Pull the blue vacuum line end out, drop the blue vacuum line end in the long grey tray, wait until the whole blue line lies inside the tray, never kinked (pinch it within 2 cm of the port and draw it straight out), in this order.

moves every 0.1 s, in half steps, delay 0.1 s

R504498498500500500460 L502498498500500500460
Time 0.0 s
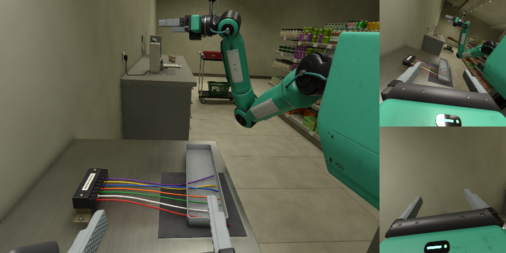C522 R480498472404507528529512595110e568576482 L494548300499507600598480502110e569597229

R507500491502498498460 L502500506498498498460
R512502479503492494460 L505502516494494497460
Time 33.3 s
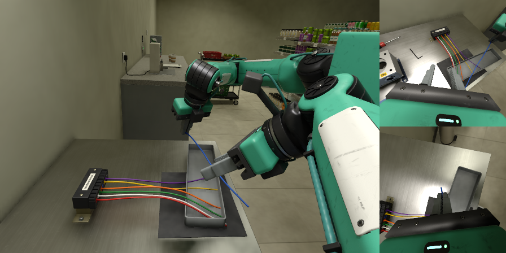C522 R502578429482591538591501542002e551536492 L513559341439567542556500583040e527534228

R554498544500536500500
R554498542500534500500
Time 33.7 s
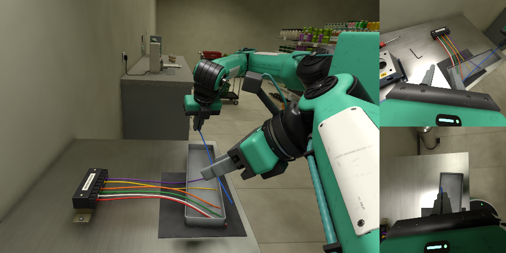C522 R513578439492591541598501517002e562526497 L513559341439567542556500583040e527534228

R532498525502522500500
R526498518502516500500
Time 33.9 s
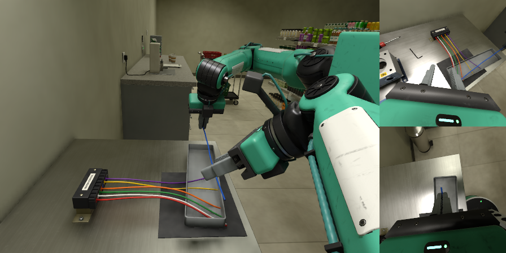C522 R517578442497591542600500507002e567521498 L513559341439567542556500583040e527534228

R515498509500508500500
hold
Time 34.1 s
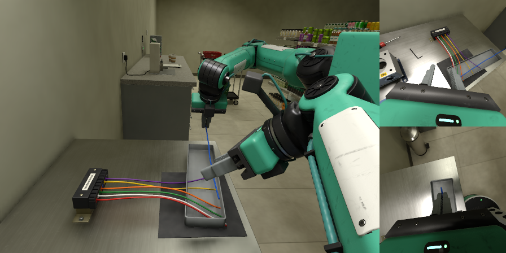C522 R520578444500591543600500501002e569518499 L513559341439567542556500583040e527534228

R502498498500500500500
hold
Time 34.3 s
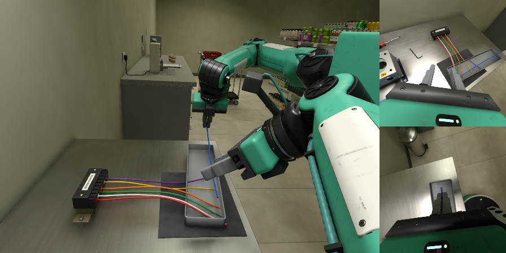C522 R520578445500591542600500499002e570517499 L513559341439567542556500583040e527534228

R502500500
R505514508
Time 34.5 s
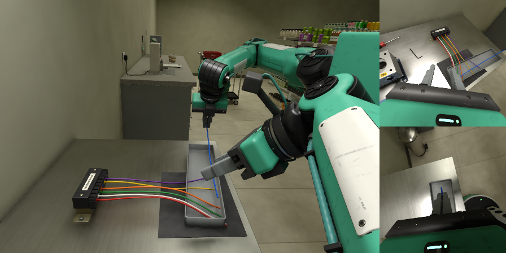C522 R520578445500591542600500499002e570518499 L513559341439567542556500583040e527534228

R505532514
R505546514500498500500
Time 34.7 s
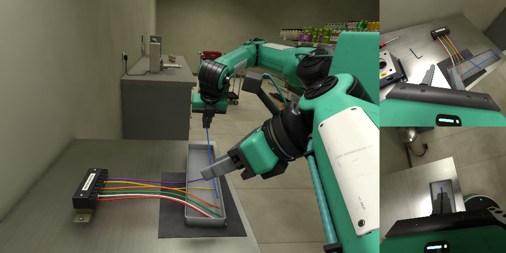C522 R520580446500591542600500499002e571517499 L513559341439567542556500583040e527534228

R502554506
R502558500
